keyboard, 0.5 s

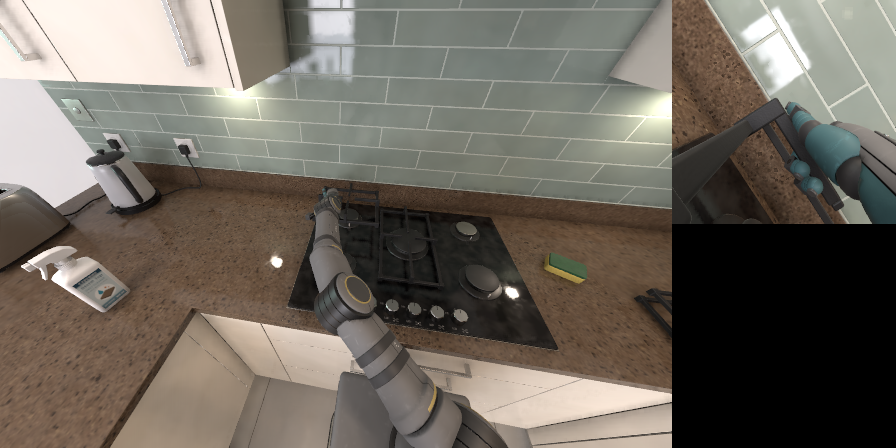R -2 536 688, 19 87 45, 0 -46 89, 0, tips 50 85 63, 18 42 67, 4 40 66. Base. Head 10 43. Camera 618, 0 68 73, 100 0 0

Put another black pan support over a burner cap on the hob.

> d1 r1 i1 l1
